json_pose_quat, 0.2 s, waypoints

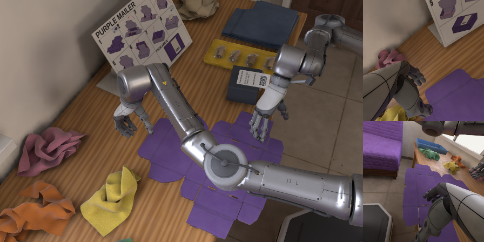R 419 -64 853, -29 2 -96, 48 87 -13, 104, tips 9 -10 133, 25 113 135, 7 112 136, -11 113 131. L 801 137 877, -44 0 -90, -90 1 44, 59, tips 12 -13 134, 25 -89 135, 6 -89 135, -11 -89 131. Base. Camera 364 771 1832, 27 -58 -77, -91 -41 -1
{"right": {"position": [0.419, -0.064, 0.853], "rotation": [0.144, -0.257, -0.955, 0.027], "gripper": 0.104, "thumb": [0.009, -0.010, 0.133], "index": [0.025, 0.113, 0.135], "middle": [0.007, 0.112, 0.136], "ring": [-0.011, 0.113, 0.131]}, "left": {"position": [0.801, 0.137, 0.877], "rotation": [0.159, 0.684, -0.694, -0.160], "gripper": 0.059, "thumb": [0.012, -0.013, 0.134], "index": [0.025, -0.089, 0.135], "middle": [0.006, -0.089, 0.135], "ring": [-0.011, -0.089, 0.131]}, "base": [0.000, 0.000, 0.000]}

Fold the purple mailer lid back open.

{"right": {"position": [0.404, -0.055, 0.853], "rotation": [0.159, -0.181, -0.970, 0.018], "index": [0.025, 0.112, 0.135], "middle": [0.006, 0.112, 0.136]}, "left": {"position": [0.804, 0.139, 0.841], "rotation": [0.150, 0.687, -0.694, -0.151], "gripper": 0.060, "thumb": [0.012, -0.012, 0.134], "index": [0.025, -0.090, 0.135]}}
